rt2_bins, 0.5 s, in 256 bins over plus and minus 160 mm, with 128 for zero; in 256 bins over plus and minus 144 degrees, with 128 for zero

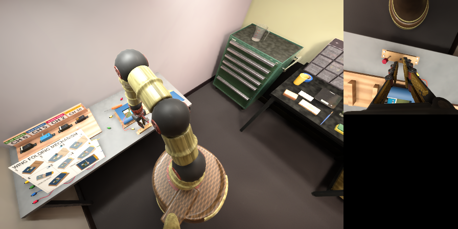R 507 -142 66, 0 0 -100, 1 100 0, 15. Base. Camera 19 134 1046, 31 -42 -85, -80 -59 0

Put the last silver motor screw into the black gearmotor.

0 126 128 126 128 128 128 226 128 128 128
